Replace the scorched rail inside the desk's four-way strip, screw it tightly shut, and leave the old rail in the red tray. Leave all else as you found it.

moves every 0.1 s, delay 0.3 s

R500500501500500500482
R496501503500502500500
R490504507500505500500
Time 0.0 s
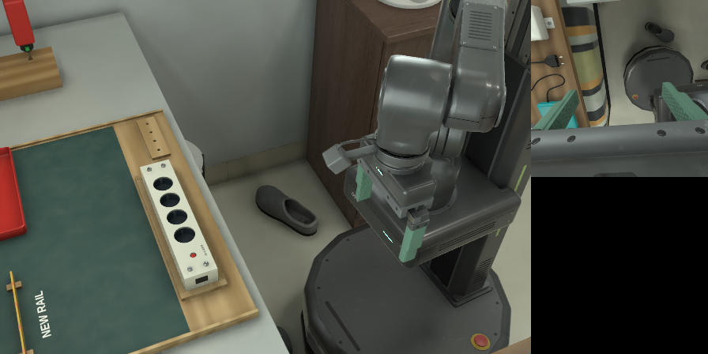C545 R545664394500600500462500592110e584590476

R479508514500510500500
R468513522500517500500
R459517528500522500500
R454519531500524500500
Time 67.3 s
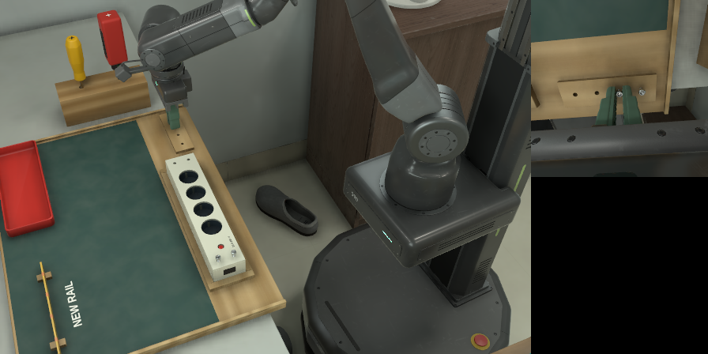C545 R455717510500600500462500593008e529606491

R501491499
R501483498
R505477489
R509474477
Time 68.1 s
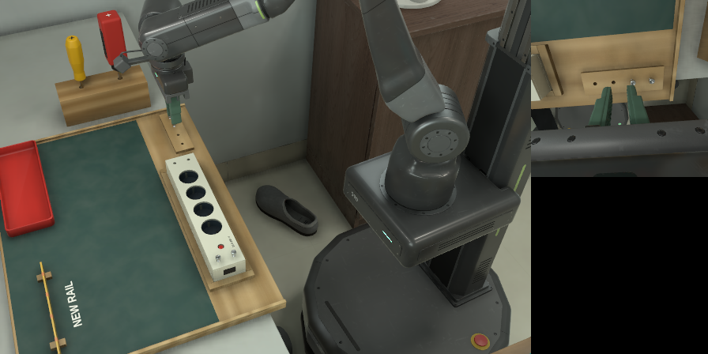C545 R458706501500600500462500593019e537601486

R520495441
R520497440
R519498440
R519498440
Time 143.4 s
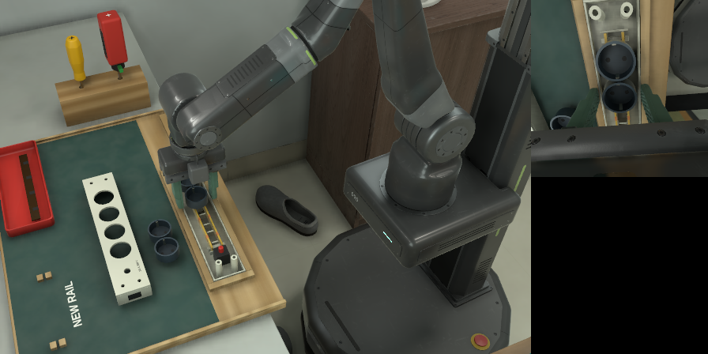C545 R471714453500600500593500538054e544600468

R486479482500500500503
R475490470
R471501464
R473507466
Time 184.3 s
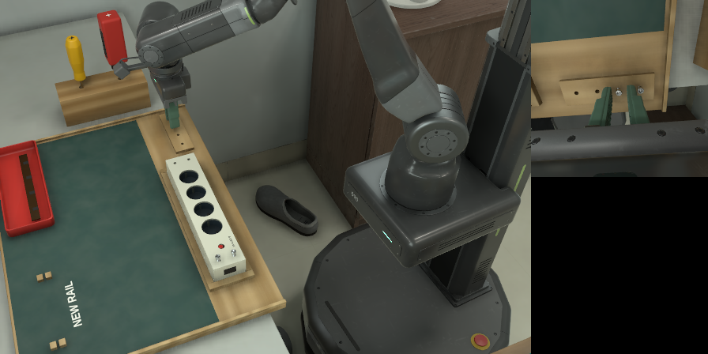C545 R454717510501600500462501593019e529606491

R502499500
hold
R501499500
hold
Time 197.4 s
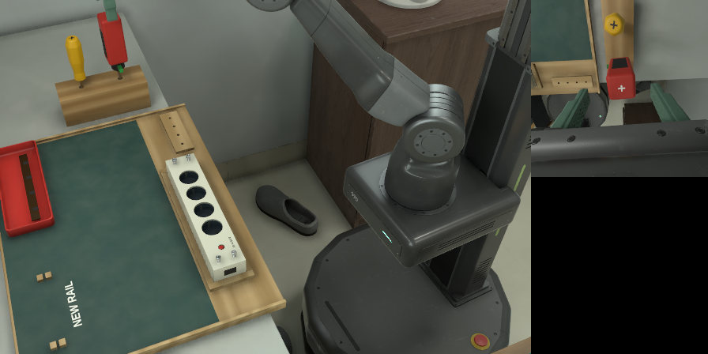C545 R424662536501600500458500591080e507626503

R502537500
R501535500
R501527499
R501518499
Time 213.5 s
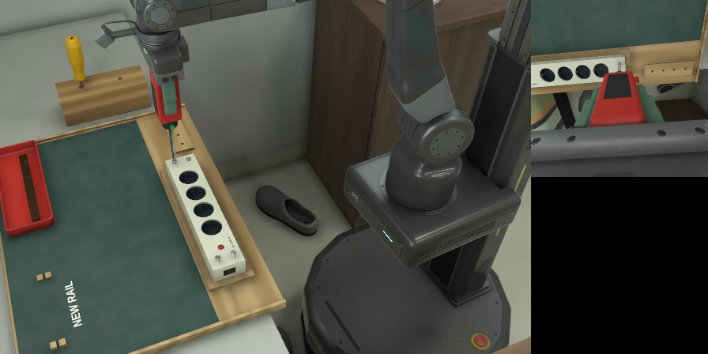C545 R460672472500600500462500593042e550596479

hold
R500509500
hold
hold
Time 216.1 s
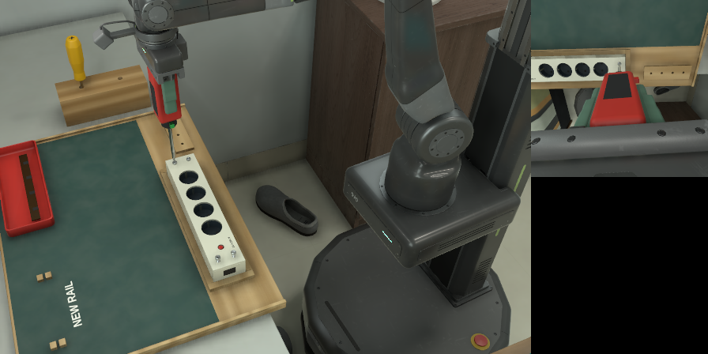C545 R460671472500600500456500590042e551596479

R524498445500502500500
R526497441
R528498439499502500500
R528498439499502500500
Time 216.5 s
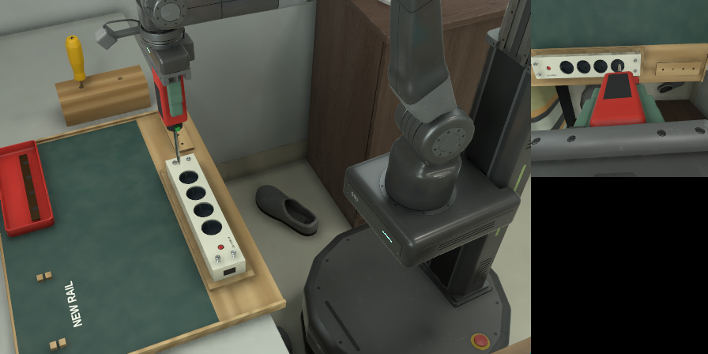C545 R466665457500600501457499591042e556594474

R526498441499502500500
R524498444499502500500
R520502457
R514505471500501500500
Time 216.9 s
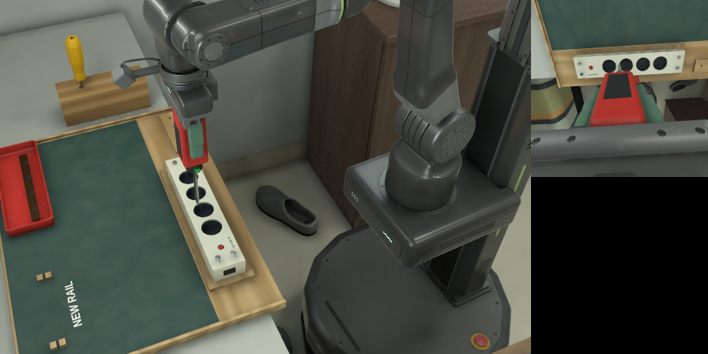C545 R477665430500600500460500592042e560594468

R507507486
R502507496
R500506501
R500505502
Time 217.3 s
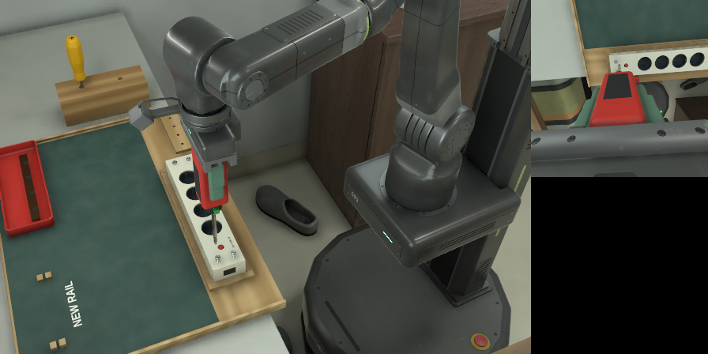C545 R484666414500600500462499593042e561595463

hold
R501500501
hold
hold
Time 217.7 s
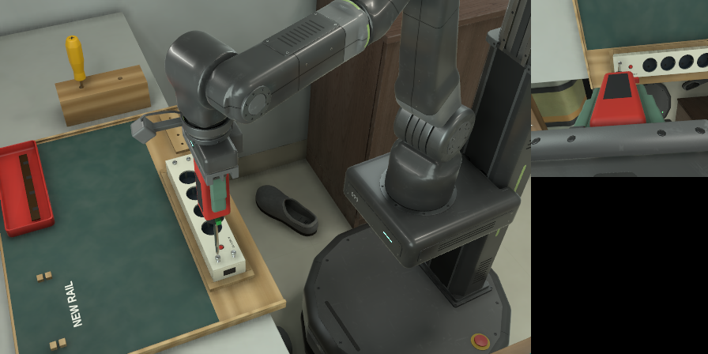C545 R484670413500600500462500593042e560595463

hold
hold
R501498502
R501498503
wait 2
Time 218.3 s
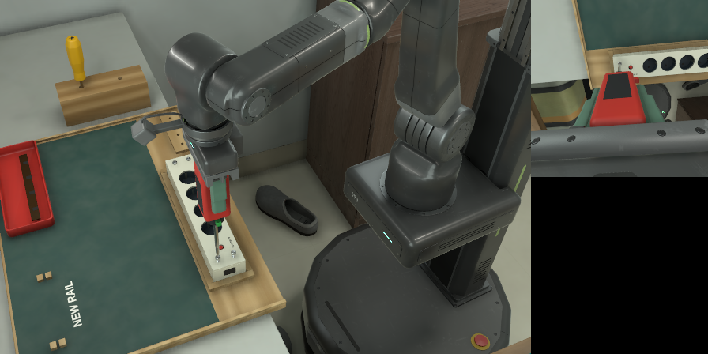C545 R484670413500600500462500593042e560595463

hold
R500500500
R500503500
R500505500
R501505501
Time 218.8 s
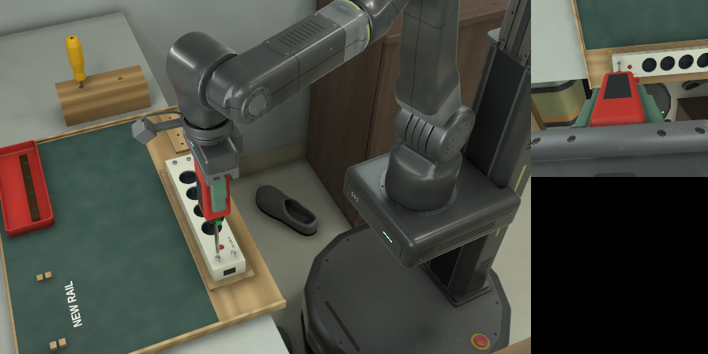C545 R484670413500600500462500593042e560595463

R501505501
R501507501
R500508501
hold
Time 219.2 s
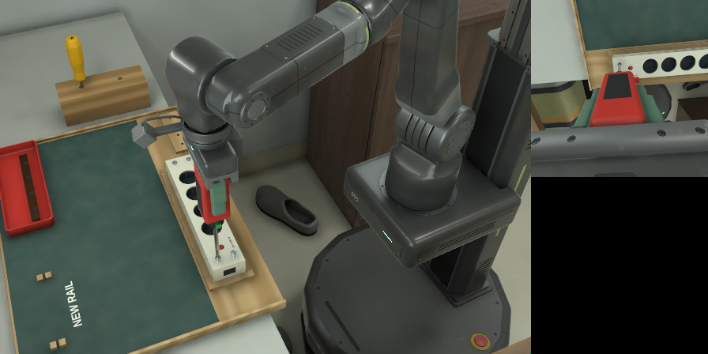C545 R484672413500600500462500593042e560595462

hold
R500508500
R500509500
hold
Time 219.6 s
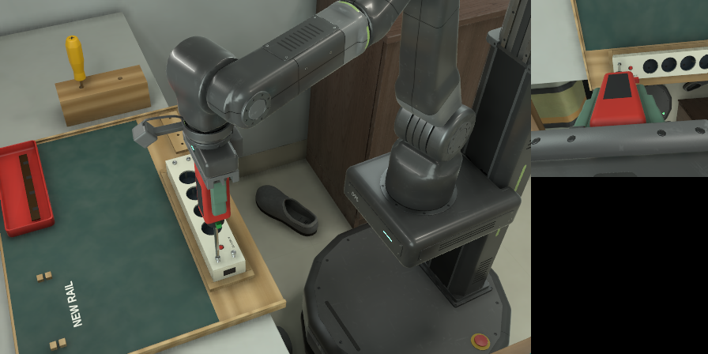C545 R484672413500600500462500593042e560595462

R500508501
hold
R500508501
hold
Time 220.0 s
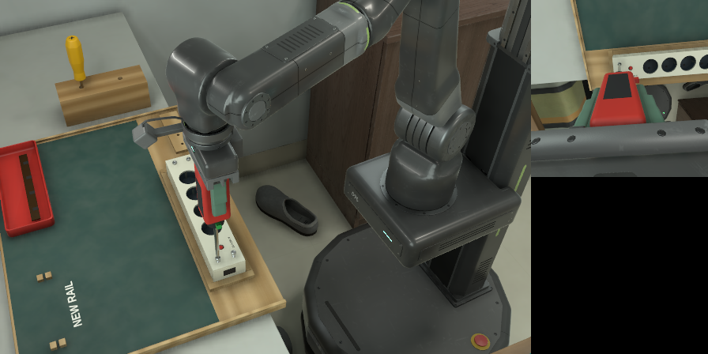C545 R484672413500600500462500593042e560596462

R500508501
R500509501
hold
hold
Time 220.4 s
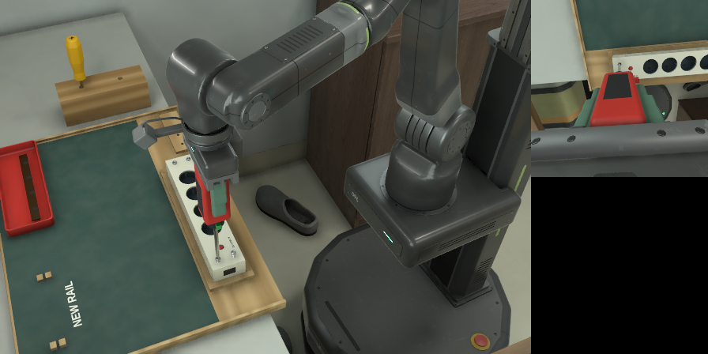C545 R484672413500600500462500593042e560596462

hold
R500508500
R501509500
hold
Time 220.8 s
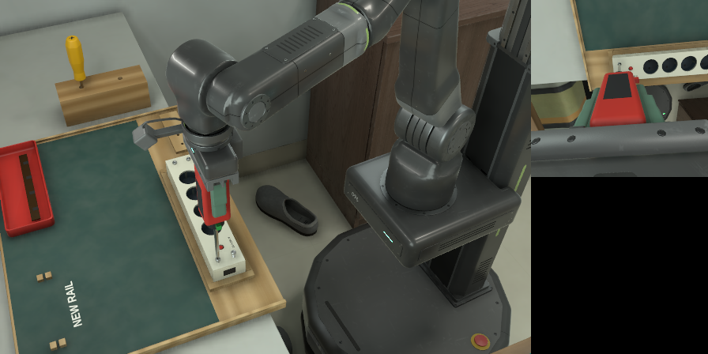C545 R484673413500600500462500593042e560596462

R500508501
R500508501
R500508501
R500509501
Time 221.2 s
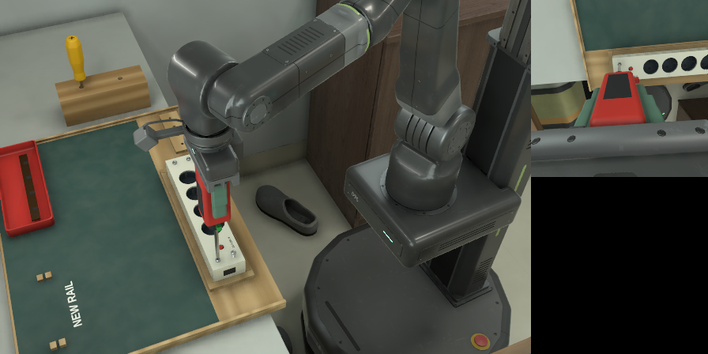C545 R484673413499600500462500593042e560596462

hold
hold
R500508500
R500509500
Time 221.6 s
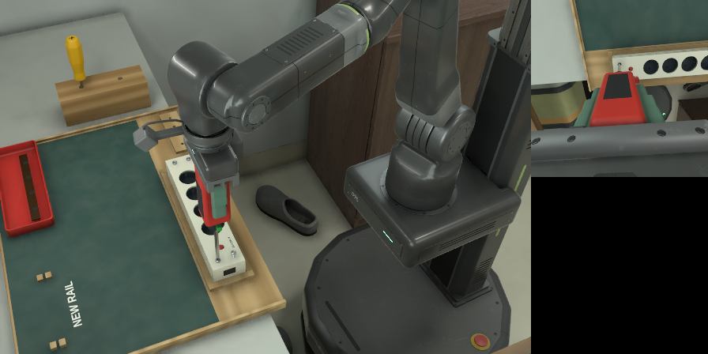C545 R484674413500600500462500592042e560596462

hold
hold
hold
R500510501
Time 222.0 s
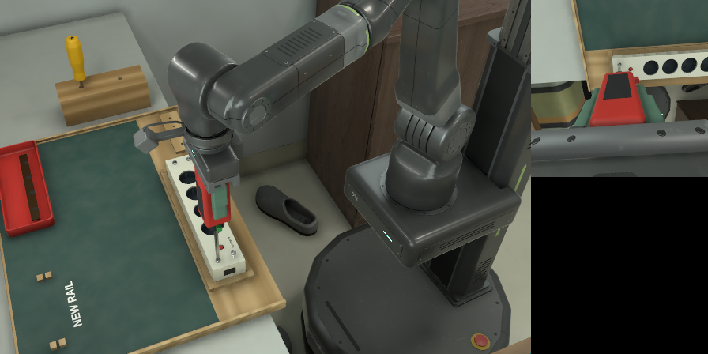C545 R484674413500600500460500592042e560596462

hold
R500509501
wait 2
R500506500500499500500
R500503500500496500500
R500495500500495500500
R501486501
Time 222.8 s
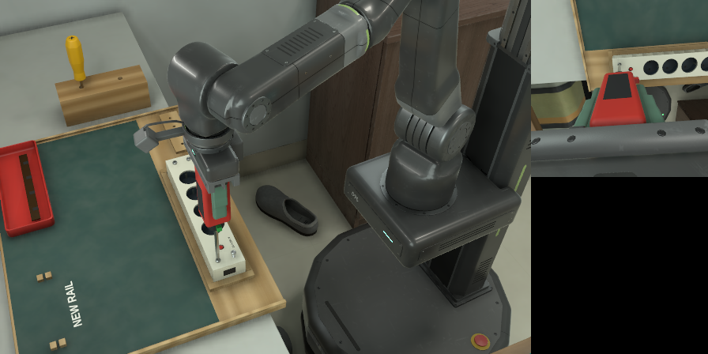C545 R484674413500600500460500592042e560596462

R503478502
R506478504500501500500
R513488506500504500500
R519498509500506500500
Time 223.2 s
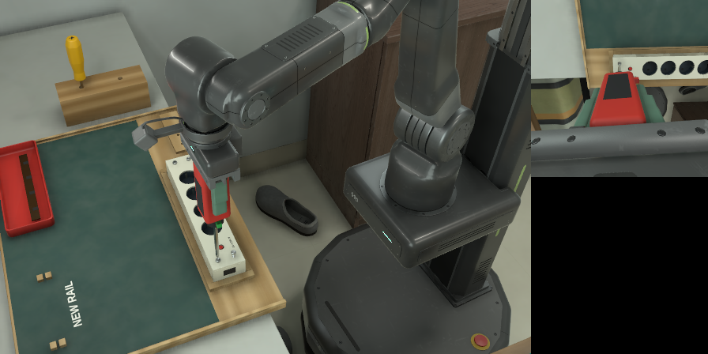C545 R484670413500600500456500590042e560595463

R515504507500504500500
R506506503
R502506501
R501504501
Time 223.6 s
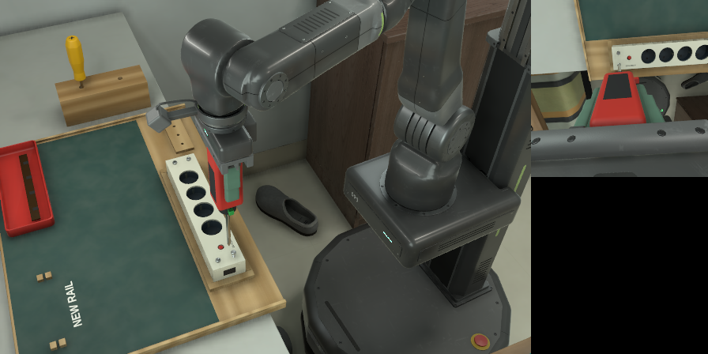C545 R490667416499600500462500592042e566593467

R501502501
hold
hold
hold
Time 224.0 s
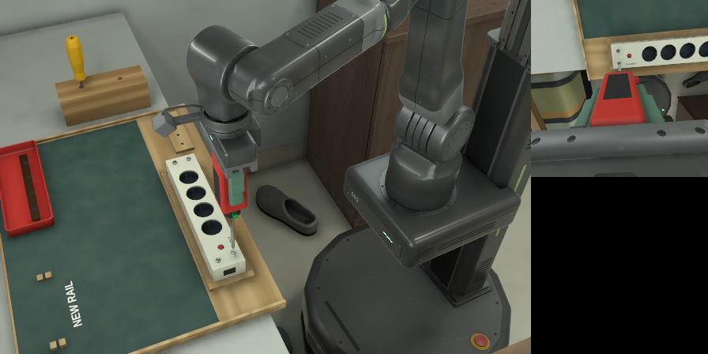C545 R490670416500600500462500592042e566593467

R501500500
R501503500
R501505501
R501505501
R500505501
R500506501
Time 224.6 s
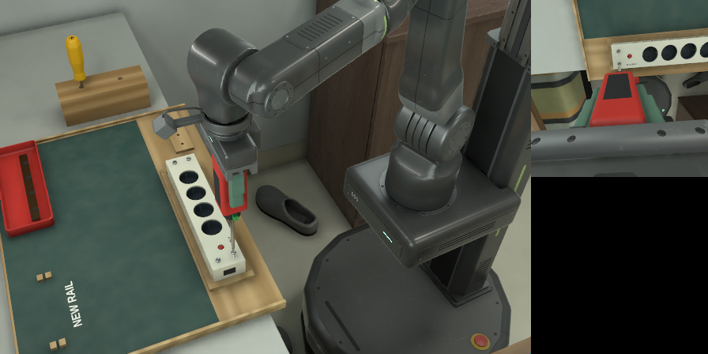C545 R490671416500600500462500592042e565593467

R500507500
R500508500
hold
R500509501
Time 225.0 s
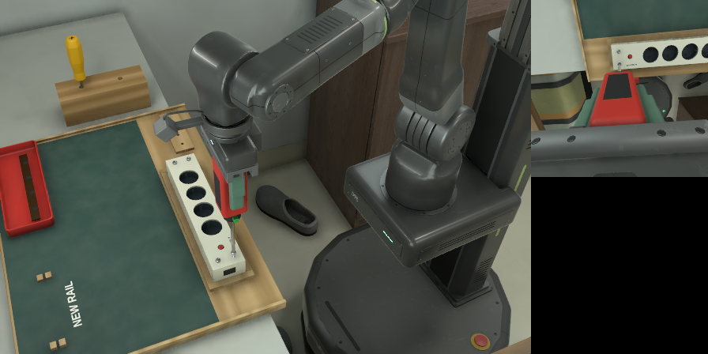C545 R490672416500600499462500592042e565593466

hold
hold
R500508500
hold
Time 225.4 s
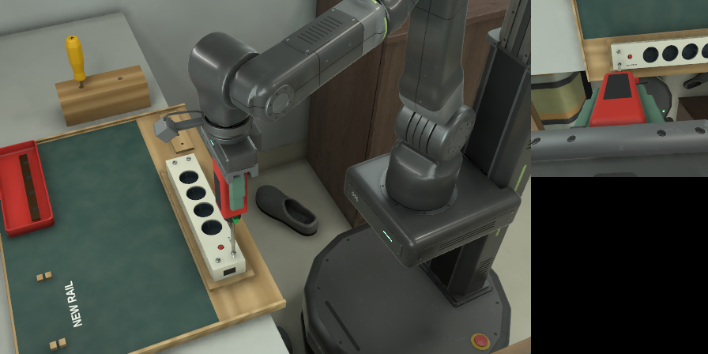C545 R490672416499600499462500592042e565593467

R500508500
hold
R500508501
hold
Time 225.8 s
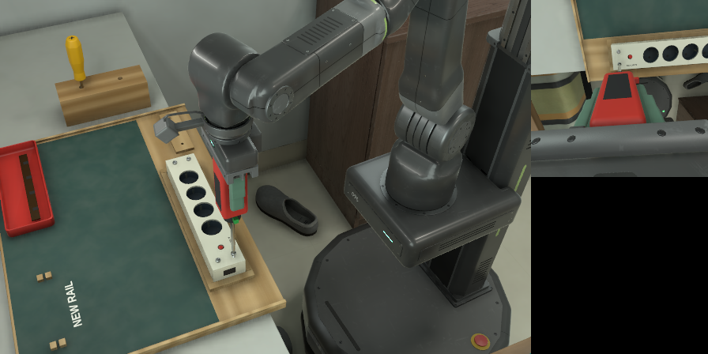C545 R490672416500600500462500592042e565593466

R500508500
R500508500
hold
R500508501
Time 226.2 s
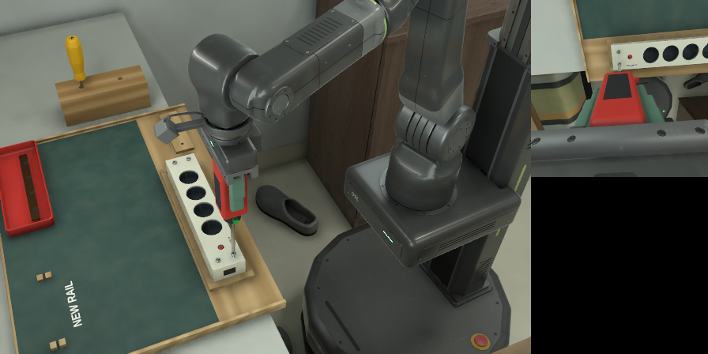C545 R490673416500600499462500592042e565593466

hold
R500508500
R500509500
hold
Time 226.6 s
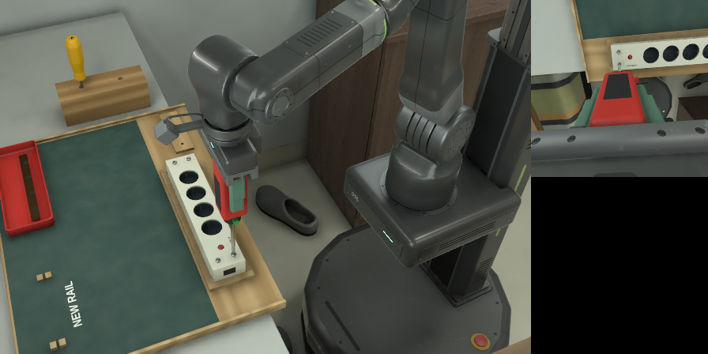C545 R490673416500600500462500592042e565593466

hold
hold
R500509501
hold
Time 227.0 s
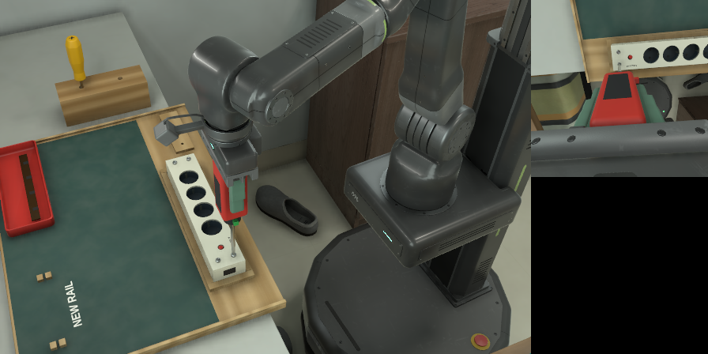C545 R490673416500600500462500592042e565593466

hold
R500508500
hold
R500509500
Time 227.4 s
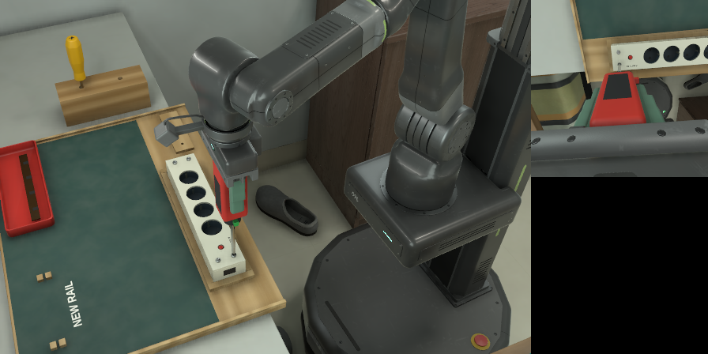C545 R490674416500600499461500592042e565593466

hold
hold
hold
hold
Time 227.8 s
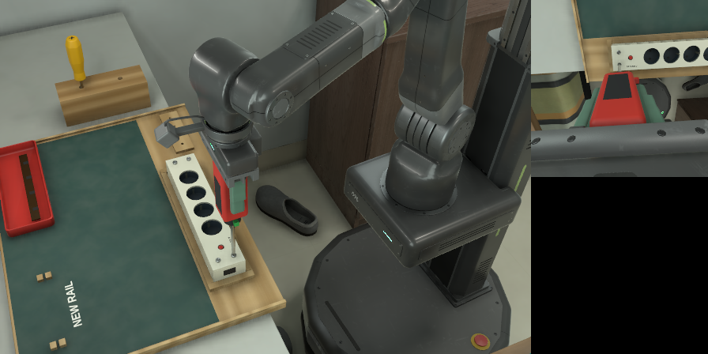C545 R490674416499600500460500592042e565593466

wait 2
R500506501500499499500
R500502501500496499500
R501493500500496500500
R501483501
R499477505500499500500
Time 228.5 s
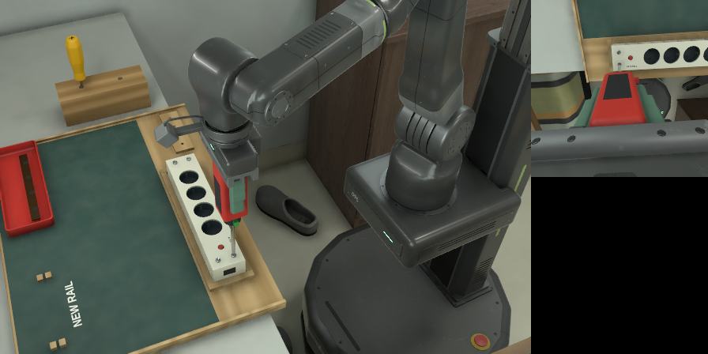C545 R490674416500600499458501591042e565594466

R495478510
R486486523
R478493538
R472497549
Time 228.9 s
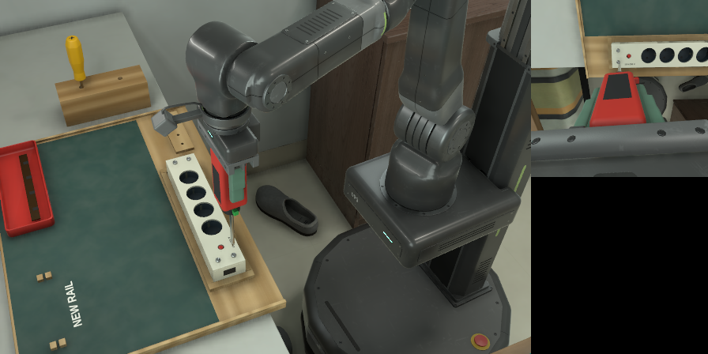C545 R489666417500600500456500590042e566593468

R469497554
R468496556
R467496556501501501500
R467497556
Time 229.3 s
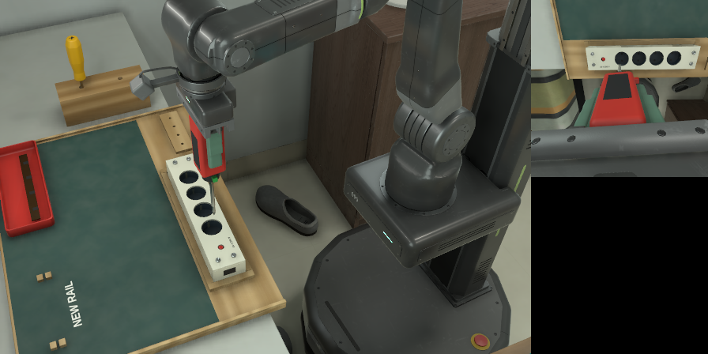C545 R478665437500600499456501590042e563593472

R468497556
R468496556
R467496556500501500500
R467497556
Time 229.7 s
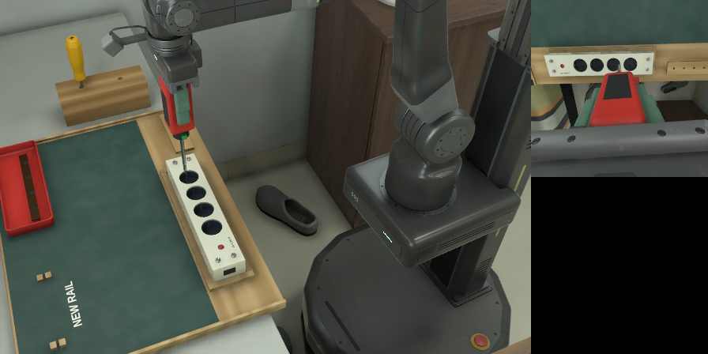C545 R464664461500600500457500590042e555594476

R468497555
R468496555
R468496555
R468497555
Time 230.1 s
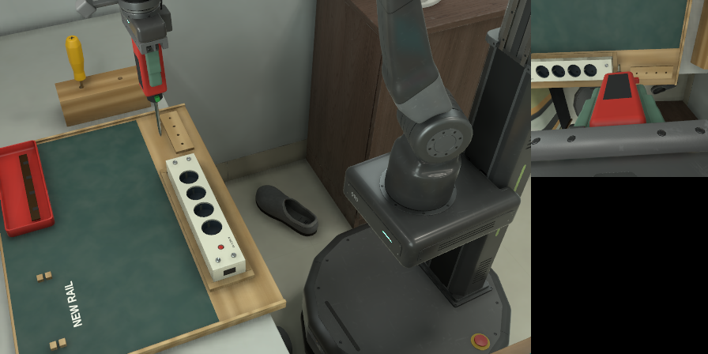C545 R450663486500600499457501590042e542599482

R469497555501501501500
R470498556
R473501556
R477504551
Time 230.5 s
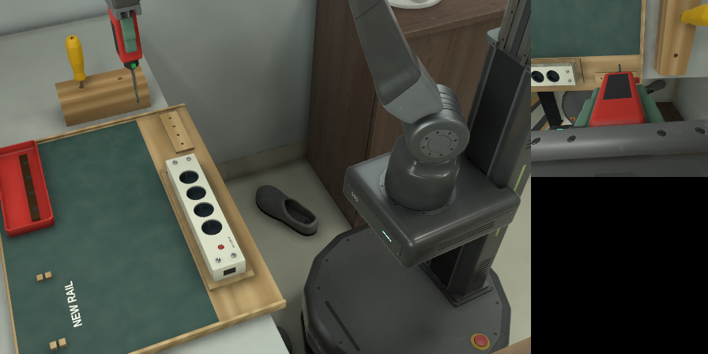C545 R437662507500600499458501591042e530605488

R482506544
R489509528
R496511512
R500506502
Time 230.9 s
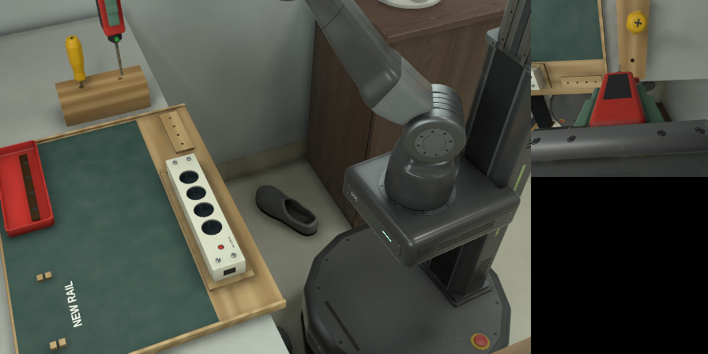C545 R425664533500600500458500591042e511621501

R502500500500500500500
hold
hold
hold
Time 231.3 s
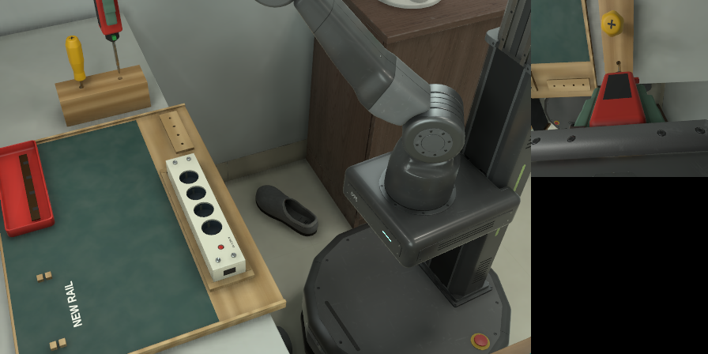C545 R424667537500600500458500591042e509623503

hold
R502498498
R502498497
hold
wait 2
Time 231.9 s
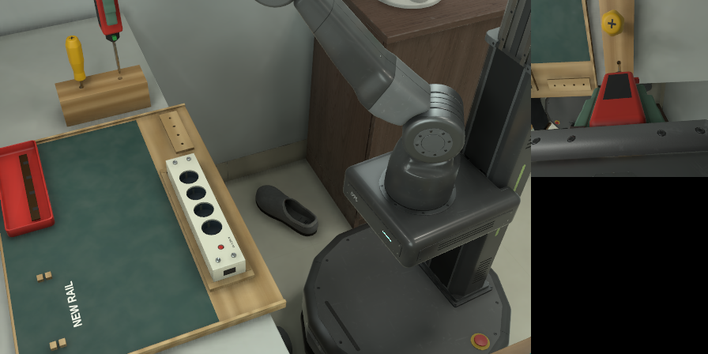C545 R424667536500600500458500591042e509623503

R501506500
R501514499
R501521499
R501524499
R501524499
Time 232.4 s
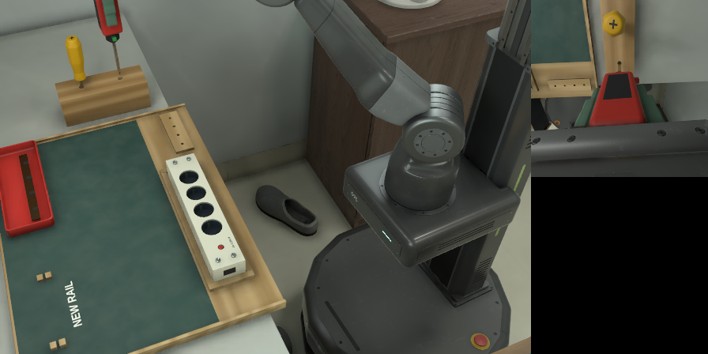C545 R424669536500600500458500591042e510623503

R501521500
R502517500
R502515500500500500536
hold
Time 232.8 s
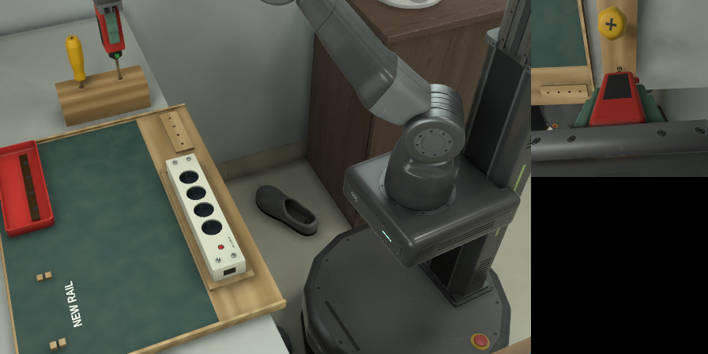C545 R424680536500600500458500591042e510622503

R501501499
hold
hold
hold
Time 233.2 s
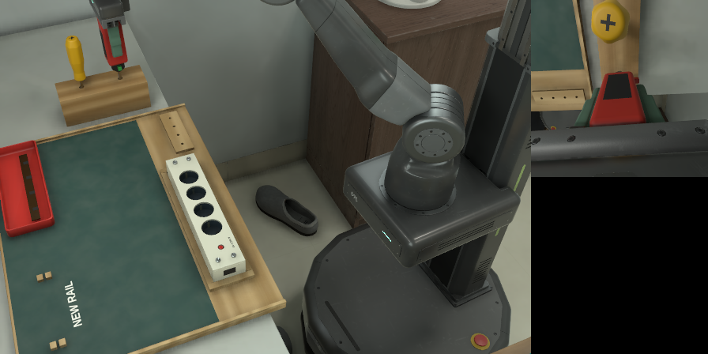C545 R424686536500600500458500591042e510622503

hold
hold
R502490500
R502478500
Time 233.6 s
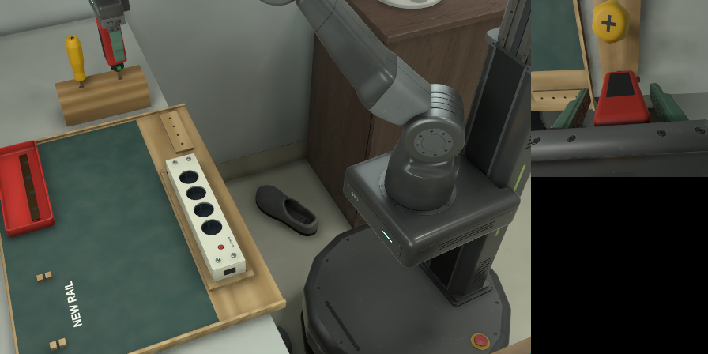C545 R424686536500600500458500591078e510622503

R501461500
R502449500
R508449502499501501500
R517460506499501503522
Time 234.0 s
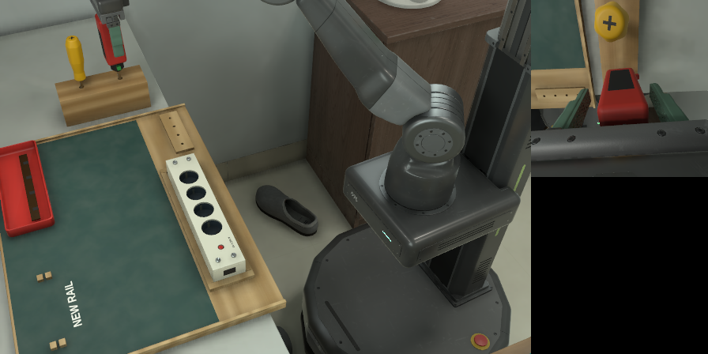C545 R424680536500600500458500591078e510622503

R530479512498501506500
R541497515496502508500
R541516516494503513500
R534533514492503519500
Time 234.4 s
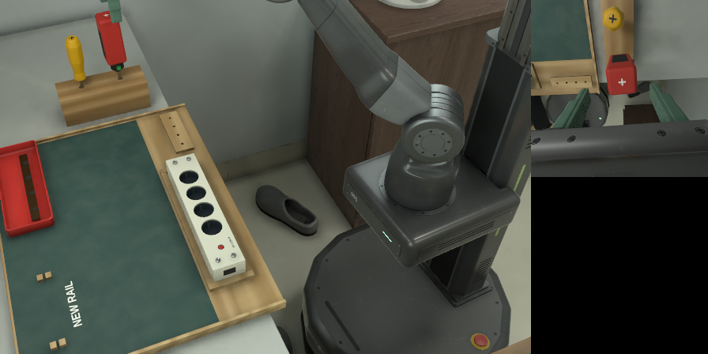C545 R428661538497600499459500591079e518615504

R521547507489501525500
R507556501488500528500
R497559497488501529500
R493557496488501529500
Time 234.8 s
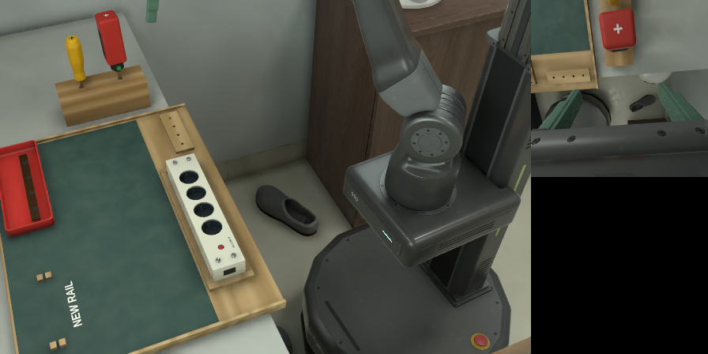C545 R444671544473596489462500593100e542600505

R494545497490500523500
R496530499494500516500
R498515498497500509500
hold
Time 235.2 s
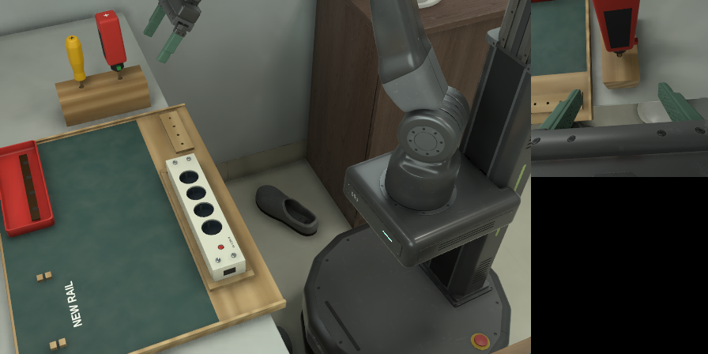C545 R443696543437573474463500593100e542602512

R500500499
hold
hold
hold
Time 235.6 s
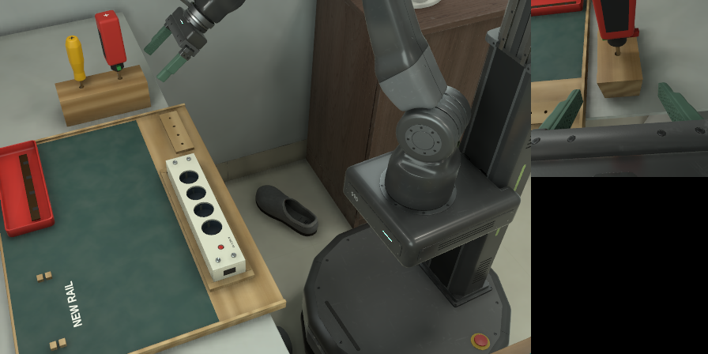C545 R442701543429564472463500593100e541603515

hold
R500500500
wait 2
R500500499
R494506497
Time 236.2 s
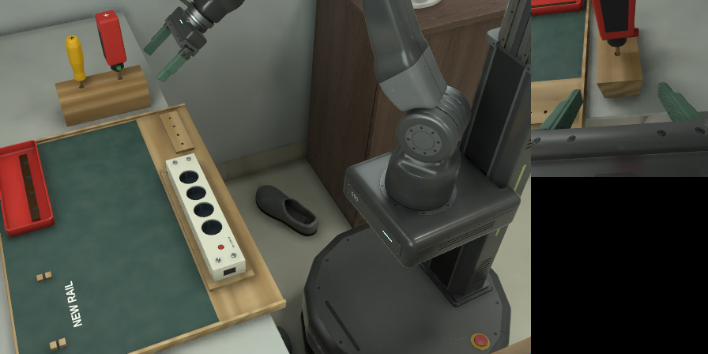C545 R441702543429564471463500593100e541603515

R487512494
R480519491
R476523488
R478521489
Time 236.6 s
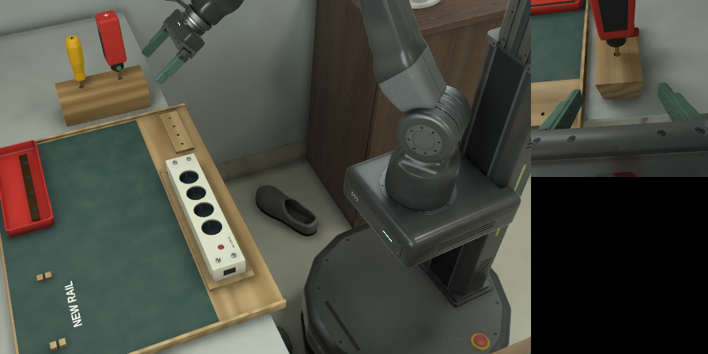C545 R438705542429565471463500593100e538605516

R484514492
R492507496
hold
hold
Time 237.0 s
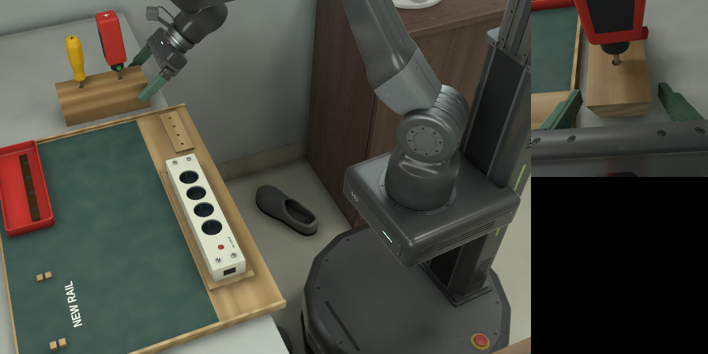C545 R429713538429565471463500593100e528611517

R502499500500500500460
hold
hold
hold
hold
